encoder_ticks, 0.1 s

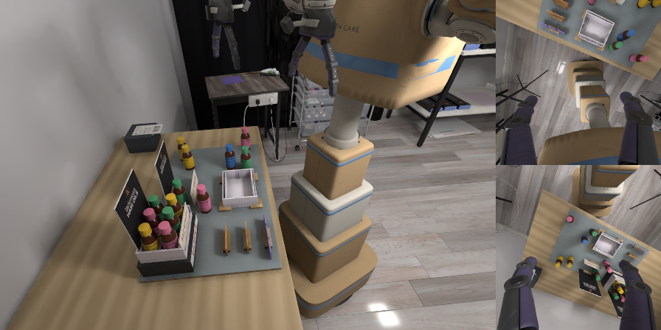R joints 128 16 -105 95 -84 36 77, 375 -163 385, 0 0 -100, 0 100 0, 126, tips 0 -74 146, 0 74 147. L joints 124 10 -85 117 -84 34 -69, 267 91 374, 0 0 -100, 0 -100 0, 126, tips 0 75 146, 0 -74 147. Torso joints 645. Base. Camera 668 539 591, -34 -70 -63, -88 47 -4
3508,2231,858,3135,1097,2456,2920,126,0,-74,146,0,74,147,3454,2164,1084,3382,1098,2437,1259,126,0,75,146,0,-74,147,645,0,0,2048

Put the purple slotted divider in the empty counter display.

3507,2220,854,3122,1096,2459,2917,126,0,-74,146,0,74,147,3452,2173,1082,3385,1097,2436,1253,126,0,75,146,0,-74,147,645,9,21,2048
